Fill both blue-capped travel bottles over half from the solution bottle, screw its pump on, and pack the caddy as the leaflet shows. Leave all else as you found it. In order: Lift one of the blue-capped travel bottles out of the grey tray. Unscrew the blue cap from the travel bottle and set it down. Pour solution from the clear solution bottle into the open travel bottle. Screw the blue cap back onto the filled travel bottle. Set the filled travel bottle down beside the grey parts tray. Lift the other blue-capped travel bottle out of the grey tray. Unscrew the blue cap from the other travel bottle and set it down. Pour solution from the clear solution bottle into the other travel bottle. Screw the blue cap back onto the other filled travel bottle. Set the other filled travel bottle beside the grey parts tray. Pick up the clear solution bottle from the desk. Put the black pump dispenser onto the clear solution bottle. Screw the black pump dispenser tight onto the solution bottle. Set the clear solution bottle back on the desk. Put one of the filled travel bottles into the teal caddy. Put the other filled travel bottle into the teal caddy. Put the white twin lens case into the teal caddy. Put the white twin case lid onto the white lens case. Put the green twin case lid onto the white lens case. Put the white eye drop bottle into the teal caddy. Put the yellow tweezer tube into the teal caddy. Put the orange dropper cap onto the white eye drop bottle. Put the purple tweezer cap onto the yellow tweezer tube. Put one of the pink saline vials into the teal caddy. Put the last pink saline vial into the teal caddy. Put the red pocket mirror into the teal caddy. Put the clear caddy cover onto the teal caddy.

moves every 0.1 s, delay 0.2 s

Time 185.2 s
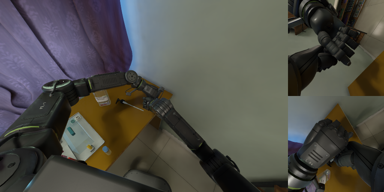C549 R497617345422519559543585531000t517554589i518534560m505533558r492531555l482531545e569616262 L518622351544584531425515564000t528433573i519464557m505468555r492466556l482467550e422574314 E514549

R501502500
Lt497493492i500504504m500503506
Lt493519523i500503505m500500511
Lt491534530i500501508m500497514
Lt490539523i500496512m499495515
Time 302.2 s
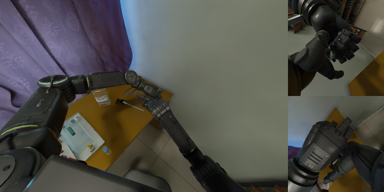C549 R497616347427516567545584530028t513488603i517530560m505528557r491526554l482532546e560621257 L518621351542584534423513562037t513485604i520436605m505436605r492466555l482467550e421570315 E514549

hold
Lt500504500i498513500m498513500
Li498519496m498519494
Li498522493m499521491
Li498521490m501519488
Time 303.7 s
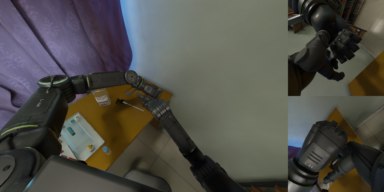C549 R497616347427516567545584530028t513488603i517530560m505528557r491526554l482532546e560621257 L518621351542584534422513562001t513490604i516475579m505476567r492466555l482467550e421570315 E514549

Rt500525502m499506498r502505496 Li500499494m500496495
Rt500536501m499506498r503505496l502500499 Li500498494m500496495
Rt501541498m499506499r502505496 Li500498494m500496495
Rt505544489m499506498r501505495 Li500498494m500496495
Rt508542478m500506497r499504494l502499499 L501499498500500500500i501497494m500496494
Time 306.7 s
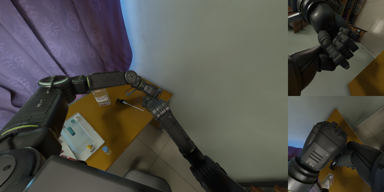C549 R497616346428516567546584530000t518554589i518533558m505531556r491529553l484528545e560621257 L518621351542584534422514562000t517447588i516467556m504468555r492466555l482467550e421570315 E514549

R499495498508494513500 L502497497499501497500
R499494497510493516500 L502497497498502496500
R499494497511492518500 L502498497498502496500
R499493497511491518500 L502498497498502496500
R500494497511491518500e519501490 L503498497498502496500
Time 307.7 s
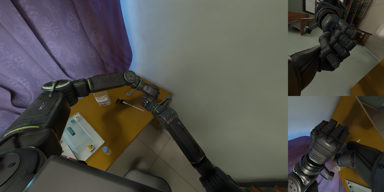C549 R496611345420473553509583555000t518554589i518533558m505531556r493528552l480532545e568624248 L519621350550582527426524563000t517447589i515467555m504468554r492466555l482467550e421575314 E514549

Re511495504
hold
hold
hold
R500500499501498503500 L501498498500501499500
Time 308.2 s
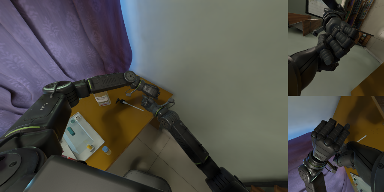C549 R497608343422459547496578562000t518554589i518533559m505531556r493528552l480532545e572623247 L519621350552582525427527563000t517447589i515467555m504469552r492466555l482467550e422576314 E514549

R500499498503496506500 L501498498499501498500
R500497497506495509500 L501498497499501497500
R501496496508494512500 L501498497498502497500
R501496496508493513500 L502497497499502497500
R502497497506495510500
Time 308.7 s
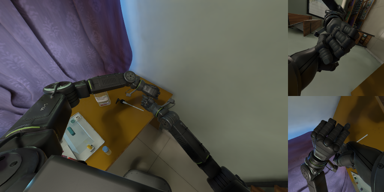C549 R497608343423453543490575565000t518554589i518533559m505531556r493528552l480532545e576622249 L519621350554581524428529563000t517447589i515467555m504469552r492466555l482467550e422577313 E514549

L502498497i503496498m501496503
Li504495497m501495504
Li505496497m501493503
Li503496495m501493500
Lt499499503i501502502m500499507
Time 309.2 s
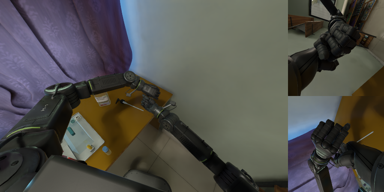C549 R498607342426444537482570569000t518554589i518533559m505531556r493528552l480532544e580619250 L520621350555580523430530564000t519446588i518466556m505467556r492466555l482467550e422578313 E514549

Lt494526515i499502507m500499512
R498498499501497502500 Lt494540515i499499511m499496514
Lt495536509i499495513m499494514
Rm500505497r498506498l501499502 L500499498500500500500i500493513m499492513
Rm499506498r497506500l501498503 L500500499i499492513m500490513
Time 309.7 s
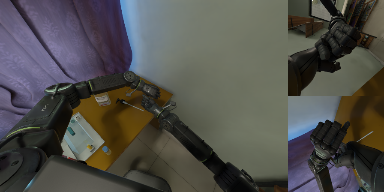C549 R497607342426444537481570569000t518554589i518533558m505530556r493527551l481532544e580619251 L520621349556580522430531565000t515467602i519469562m505465568r492466555l482467550e422578313 E514549

Rm499506498r497507500 Lt500503500i499490512m499488512
Rr498505497 Li499491510m500487511
Rr499504494l501500500 Li500494508m500490509
Rm500504494r500503492l501501498 Li500497506m500493507
L500499499i500497506m500495506
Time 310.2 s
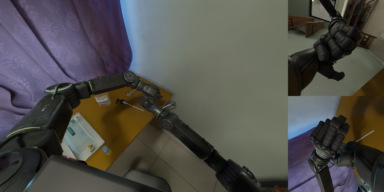C549 R497607342426443535479569569000t518554589i518534559m504532558r491530555l481530547e582618253 L520621349556580522430531565026t513489604i518454584m504447591r492466555l482467550e422578313 E514549

Li500497506m500495506
Li500497506m500495506
Li500496505m500495505
L500499499499499500500t500497500i501489510m501497505e501496502
L498497498495498502500i502487510
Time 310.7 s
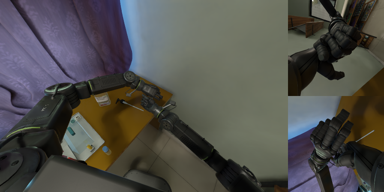C549 R497607342426443535479569569000t518554589i518534559m504532557r491530554l481530546e582617253 L520621349556580522430531565033t513489604i518449594m504438601r492466555l482467550e422578313 E514549

L495495497492498504500
L492489496493499504500
L490484495
R500501498501500499500 L488480494497501502500
R500503497503500497500 L487480493496502503500
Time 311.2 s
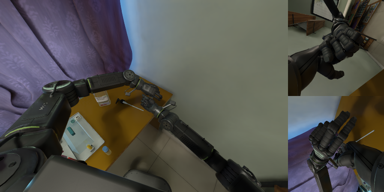C549 R497607342426443535479569569000t518554589i518534559m504532557r491530554l481530546e582618253 L518619348553583517428533561038t513486604i520435605m505436605r492466555l482467550e421575314 E514549

R499506495505500495500 L489483493494504506500
R499508494508499492500 L491486493492507508500
R499512492511499489500 L494492493491509510500
R500515491514499487500 L496498493490510511500
R500518491517499484500 L499503492490510512500
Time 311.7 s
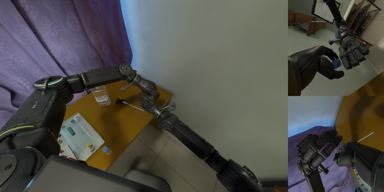C549 R497609341422446531483565574000t518554589i518534559m504532557r491530554l481530546e583617253 L512611346547588507429533562038t513486604i520435605m505436605r492466555l482467550e420569315 E514549

R500519491520499482500 L500506491491509514500
R500521491522499480500 L500508490493506516500e523490510
R501522492523499480500 L501508489495503517500e519488508
R502521493524500479500 L500508488496498517500
R502520494524500480500 L500508488497494517500
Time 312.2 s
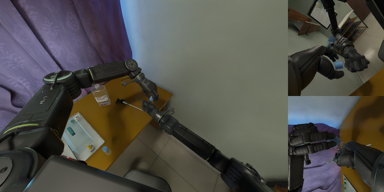C549 R496618337409461516497544590000t518554589i518534559m504532557r491530554l481530546e585615254 L511614341528595490431527567038t513486604i520435605m505436605r492466555l482467550e429565318 E514549

R502519495524500481500 L499508489497490514500
R502518496522500483500 L499508490497486512500
R502515496519500485500 L499507491497483508500
R502512496516500487500 L499506491498482504500
R502509497513500490500 L498505491501482501500e481495494
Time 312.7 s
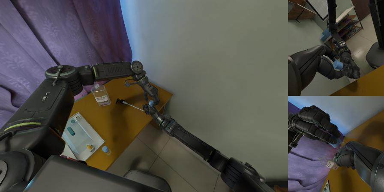C549 R497627335402482507505513599000t518554589i518534559m504532557r491530554l481530546e585615254 L510617337509599486420515558038t513486604i520435605m505436605r492466555l482467550e429563319 E514549

R502507497510500492500 L498504492503482499500e479493493
R501505498507500495500 L498502494503484498500
L499501496502486498500
R500501499502500499500 L500500498501489499500
L500500499500493500500
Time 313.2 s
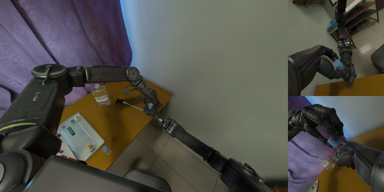C549 R497632334400496505505492600000t518554589i518534559m504532557r491530554l481530546e584616253 L510620334509599490407512534038t513486604i520435605m505436605r492466555l482467550e421560317 E514549

L500499499500496500500
L500499499
hold
hold
L501500498501500501500t500496500i500502500m500503500
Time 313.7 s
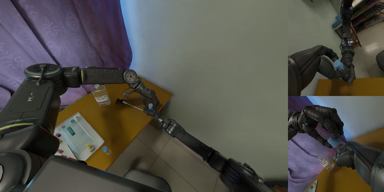C549 R497632334400497505505491599000t518554589i518534559m504532557r491530554l481530546e584616253 L509620334511599491404513523038t513486604i520435605m505436605r492466555l482467550e419559315 E514549

L501500498502500502500t500490500i500508500m500508500
L501499498503500503500t500487500i500511500m500512500
L501499498504500503500t500489500i500511500m500511500
L501499498504500503500t500498499i500501500m500502499
L501500498504500503500t501492497i500501499m500503498r500500498l500500499
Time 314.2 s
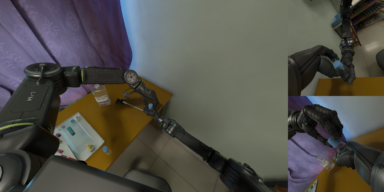C549 R497632334400497505505491599000t518554589i518534559m504532557r491530554l481530546e584616253 L510620334509599493403511524022t513478605i520442605m505443605r492466555l482467550e419558316 E514549

L501500498503501503500t501485495i499504498m500505497l500500498
L502499499503501503500t501484495i499506498m500507497r500500497l501500498
L502499498504500503500t501484495i499508498m500508497l501500498
L502499498504500503500m500508497r500500498l501500498
Li499507498r500500498l500500498
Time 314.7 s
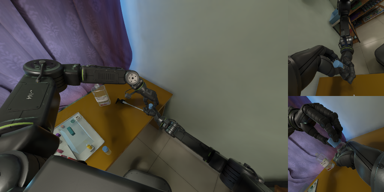C549 R497632334400497505505491599000t518554589i518534559m504532557r491530554l481530546e584616253 L510620334504600499403504525017t513475604i520445605m505446605r492466553l482467548e421555317 E514549

Lr500500498l500500498
hold
Lt501483494r500500498l500500498
hold
Rt500502502i500498506m500498507r500499504l502498506
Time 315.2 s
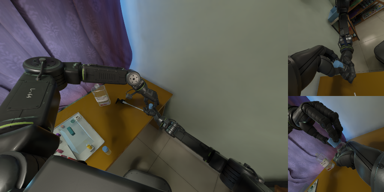C549 R497632334400497505505491599000t518554589i518534559m504532557r491530554l481530546e584616253 L510620334502600502403502525016t513475604i520446605m505446605r492466550l482467545e421554317 E514549

Rt495476514i500499507m500501512r500502513l501501510 Lr499499499l500499499
Rt495461514i501504512m500504514r500504514l501502511
Rt496455509i500506513m500506515r499506514l498503512
Rt499459502i500508512m500509514r499508514l498505512 Lt502484495r500499499l500499500
Rt500473499i500510512m500511514r500510513l498506511
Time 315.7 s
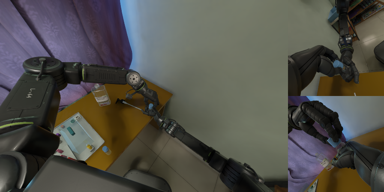C549 R497632334400497505505491599000t514534602i518534566m504532568r491531565l482530555e584616254 L510620334502600502403502525016t513474604i520446605m505446605r491465548l482466543e421554317 E514549

Rt500484498i500512511m500513513r501512512l500509511
Ri500508509m500515512r500514511l500510510
Ri499504507m500517510r500516510l499512509
Ri499502506m499519508r499517508l499512507
Ri500502506m499520506r499515506l499510506
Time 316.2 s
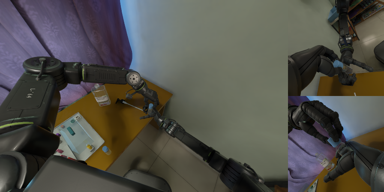C549 R497632334400497505505491599048t513490603i518549587m504552592r491549588l480542575e584616253 L510620334502600502403501525016t513474604i520445605m505446605r492464547l482465543e421554317 E514549

Ri500503505m499516504r499512505l500507505
Ri500504505m500512503r500509504l500506504
Ri500505505m500509503r500507504l500505504
R502499499t500508501i500516509m500504504r500511505l500511506
R512499498t500503501i500528509m500507503r499515504l498528503
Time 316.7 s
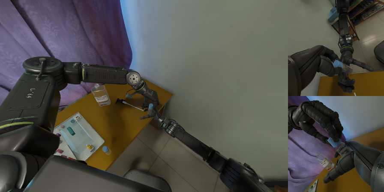C549 R497632334400497505505491599064t513490603i517554596m503578601r490570598l479556584e584616253 L510620334502600502403501525016t513474604i520445605m505446605r492464547l482465543e421554317 E514549

R525500497t500498500i500527505m500508502r500515502l498526499
R538501497
R545501496i500508498
R550500494
R550499491
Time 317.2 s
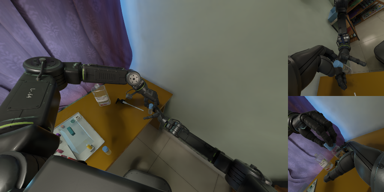C549 R507633333400497505505491599080t513490603i517586605m503589605r490589602l477586587e592613251 L510620334502600502403502525016t513474604i520445605m505446605r492464547l482465543e421554317 E514549

R544500490
R534499491
R520499494
R509499497
hold
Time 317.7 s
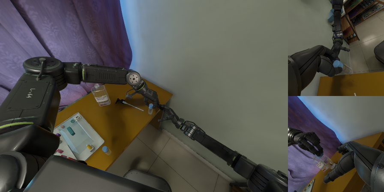C549 R525633330400497505505491599080t513490603i517589604m503589605r490590602l477586586e602607247 L510620334502600502403502525016t513474604i520445605m505446605r492464547l482465543e421554317 E514549

hold
hold
L487502494500499500500
L473506488500498500500
L456509481499496499500e459500479
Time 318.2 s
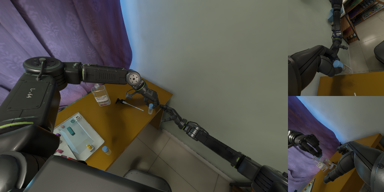C549 R527633330400497505505491599080t513490603i517589604m503589605r490590602l477586586e602607247 L510620334502600502403502525016t513474604i520445605m505446605r492464547l482465543e420554316 E514549

L445512477498495499500e453501472
L438513474498495500500
L435514472498495500500
L433515472498495500500
L433515472498494500500
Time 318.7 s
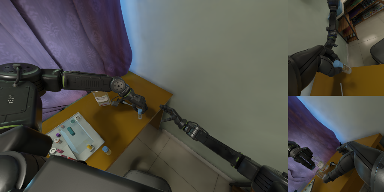C549 R527633330400497505505491599080t513490603i517589604m503589605r490590602l477586586e602607247 L492624327503600501402503519016t513474604i520445605m505446605r492464547l482465543e404555307 E514549

L433515472498494500500
L435516472498495501500
L443520475498496501500
L454524480499497501500
L471528487499498501500
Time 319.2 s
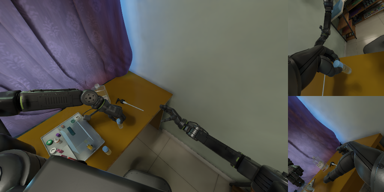C549 R527633330400497505505491599080t513490603i517589604m503589605r490590602l477586586e603607247 L460632314504600499401504510016t513474604i520445605m505446605r492464547l482465543e381558277 E514549

L486527494
L496519497
hold
hold
L500499499
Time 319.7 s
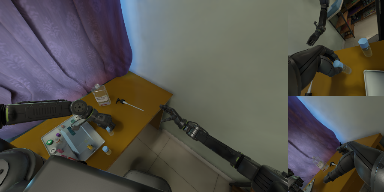C549 R527633330400497505505491599080t513490603i517589604m503589605r490590602l477586586e603607247 L450642310503600498400503508016t513474604i520445605m505446605r492464547l482465543e380559274 E514549

hold
hold
L501500499
L501502499
L501504499
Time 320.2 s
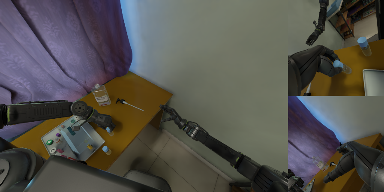C549 R527633330400497505505491599080t513490603i517589604m503589605r490590602l477586586e603607247 L450643309503600498400503508016t513474604i520445605m505446605r492464547l482465543e380559274 E514549

L501506500500499500500
L500505500
L500499499500500500500
hold
hold
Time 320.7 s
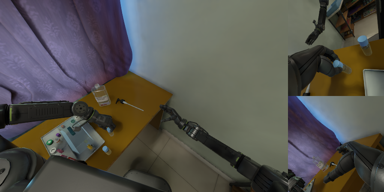C549 R527633330400497505505491599080t513490603i517589604m503589605r490590602l477586586e602607247 L450644310503600498400503507016t513474604i520446605m505446605r492464547l482465543e380559275 E514549

hold
hold
hold
Lt500488497i499505499m500506498
Lt500496499i500502499m500502499
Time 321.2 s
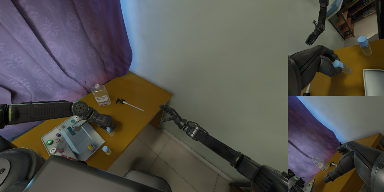C549 R527633330400497505505491599080t513490603i517589604m503589605r490590602l477586586e602607247 L450644310503600498400503507016t513475604i520446605m505446605r492464547l482465543e380559275 E514549

Lt500501500i500499500m500499500
Lt500501500m500499500
Lt500501500i500498500m500498500
Lt500502500i500497500m500498500
Lt500506500i500494500m500494500r500500501l500501501
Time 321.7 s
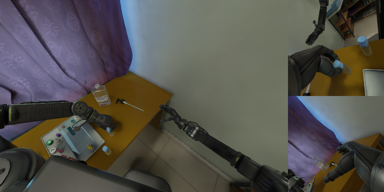C549 R527633330400497505505491599080t513490603i517589604m503589605r490590602l477586586e602607247 L450644310503600498400503507020t513477604i520444605m505444605r492464547l482465543e380559275 E514549

Lt500506500r500501504l500500502
Lr500501503l500501504
Lr500501505l500501502
Lr500501504l501502503
Lr500501504l501501503
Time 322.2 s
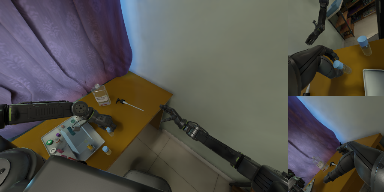C549 R527633330400497505505491599080t513490603i517589604m503589605r490590602l477586586e602607247 L450644310503600498400503507031t513482604i520438605m505438605r492465550l482466545e380559275 E514549

Lr500500502
hold
L500497499l500500501
L500485499
L500471499
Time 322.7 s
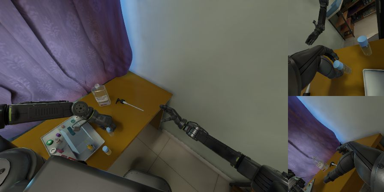C549 R527633330400497505505491599080t513490603i517589604m503589605r490590602l477586586e602607247 L450644310503600498400503507032t513483604i520438605m505438605r492466555l482467549e380559275 E514549

L501463499
L501465498
L501476498
L500488499
hold
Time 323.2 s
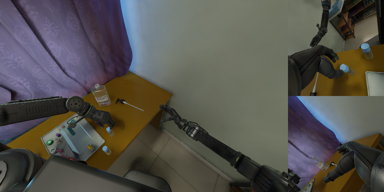C549 R527633330400497505505491599080t513490603i517589604m503589605r490590602l477586586e603607247 L450633310503600498400503507032t513483604i520438605m505438605r492466555l482467550e378557269 E514549

hold
hold
hold
Lt500503501i500496502m500498501r500500501
Lt500511501i499487502m500491501r500502510l501501504
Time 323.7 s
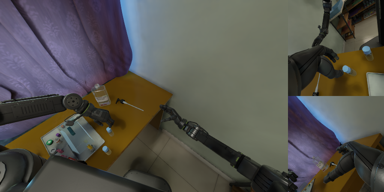C549 R527633330400497505505491599080t513490603i517589604m503589605r490590602l477586586e602607247 L450630310503600498400503507032t513483604i520438605m505438605r492466555l482467550e377557268 E514549

Lt500520500i498482501m499482501r499492532l501499522
Lt500523499i498479498m499477500r497465545l497480539
Lt500517498m499482499r498443533l493451532
Lm499490499r499457513l492450514
Lr500477500l498469498
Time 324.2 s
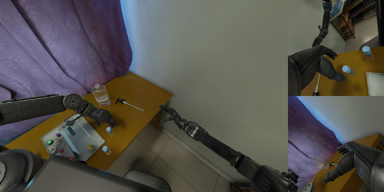C549 R527633330400497505505491599080t513490603i517589604m503589605r490590602l477586586e602607247 L450630310503600498400503507077t513506605i518415606m504417606r490447598l481459584e377557268 E514549

Lr500491498l501488495
L500499499500498500500i500499500r500495499l501494497
L496500500499492500500l500496498
L490501502498484501500
L483502504497474501500
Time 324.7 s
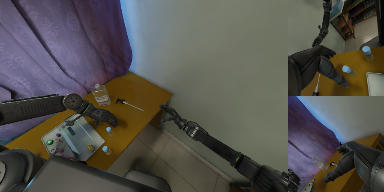C549 R527633330400497505505491599080t513490603i517589604m503589605r490590602l477586586e602607247 L450630310503600498400503507080t513510603i518411604m503411606r489411602l477416588e377557268 E514549

L478503505497467501500
L474504507497462500500
L472504510497460499500e496496470
L471504513498459497500e498498472
L470504516499459496500e498498475
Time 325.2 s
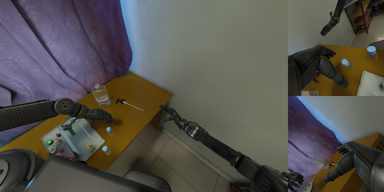C549 R527633330400497505505491599080t513490603i517589604m503589605r490590602l477586586e603607247 L441632312504600494408502462080t513511603i518412605m503411606r489410602l476412586e375555256 E514549

L468503518500459493500e499498478
L466503520502460490500e499498482
Re500501500 L465502522504461487500e500503481
L464501524505462485500e501511480
L462499526507464481500e502518482
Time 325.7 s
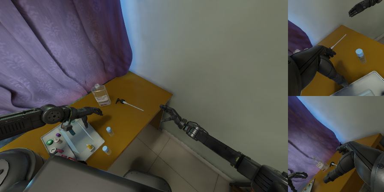C549 R527633330400497505505491599080t513490603i517589604m503589605r490590602l477586586e603607247 L429633319515599498443507418080t513511603i518412605m503411606r489410602l476412586e374554247 E514549

L461498528508467477500e502520485
L460497531509470473500e500502507
L460495534509474470500e499489528
L462494537508480467500
L466493539507486463500
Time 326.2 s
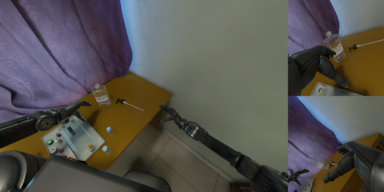C549 R527633330400497505505491599080t513490603i517589604m503589605r490590602l477586586e603607247 L413633332540589521498524403080t513511603i518412605m503411606r489410602l476412586e375559242 E514549

L471494541503494461500
L475494542499500460500
L482496543494505462500
L490499543491508466500
L503502536491508475500
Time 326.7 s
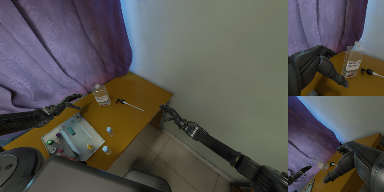C549 R527633330400497505505491599080t513490603i517589604m503589605r490590602l477586586e603607247 L399630350576554537530521407080t513511603i518412605m503411606r489410602l476412586e377558264 E514549

L514504526494506484500
L515503514497503492500
hold
hold
hold
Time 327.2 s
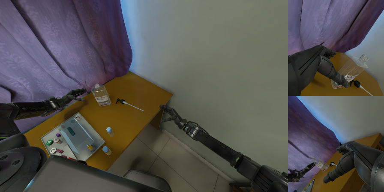C549 R527633330400497505505491599080t513490603i517589604m503589605r490590602l477586586e603607246 L400630363594526524524501403080t513511603i518412605m503411606r489410602l476412586e386568283 E514549

hold
hold
hold
L514503502500498500500t500495502i500505501m500505500r500505500l500503502
L527506505500496500500i500505501
